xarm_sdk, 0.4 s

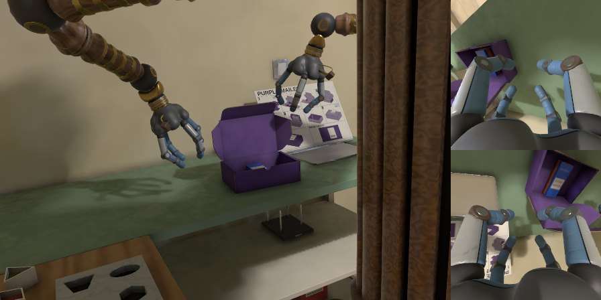R 719 -102 1092, 23 30 -93, 45 81 38, 72, tips 0 -46 179, 46 0 179, 0 45 179, -45 0 179. L 649 309 986, 1 -40 -92, -55 77 -34, 72, tips 0 46 179, 46 1 179, 0 -45 179, -46 0 179. Base. Camera -524 498 1299, 94 -25 -25, -28 -96 -9
right.set_servo_cartesian([718.7, -101.5, 1092.2, 157.9, 2.9, 149.9])
right.set_gripper_position(313)
right.move_thumb(0.0, -46.1, 179.3)
right.move_index(45.8, -0.3, 178.6)
right.move_middle(-0.1, 45.3, 178.8)
right.move_ring(-45.2, -0.3, 178.9)
left.set_servo_cartesian([649.5, 308.9, 985.9, -159.7, -12.4, -149.0])
left.set_gripper_position(311)
left.move_thumb(0.0, 45.7, 179.3)
left.move_index(45.9, 0.9, 179.3)
left.move_middle(-0.3, -45.4, 178.6)
left.move_ring(-45.7, -0.1, 179.2)
base.move(0.0, 0.0, 0.0)

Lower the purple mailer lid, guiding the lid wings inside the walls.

right.set_servo_cartesian([741.7, -120.5, 1065.5, 158.4, -3.4, 166.7])
right.set_gripper_position(314)
right.move_index(45.2, -0.2, 178.5)
right.move_middle(-0.3, 45.8, 178.2)
right.move_ring(-45.5, -0.4, 179.0)
left.set_servo_cartesian([730.2, 308.1, 1024.2, -159.0, -7.8, -163.7])
left.set_gripper_position(313)
left.move_index(46.0, 0.0, 179.3)
left.move_middle(-0.2, -45.6, 178.5)
left.move_ring(-45.8, -0.1, 179.5)
base.move(0.1, 0.0, 0.0)
